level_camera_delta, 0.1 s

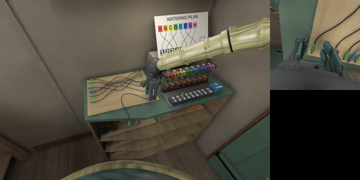R 106 591 558, 0 100 0, -24 0 97, 48. Base. Camera 1519, 0 70 72, 100 0 0

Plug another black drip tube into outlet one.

R503514500501499500482 B500500500
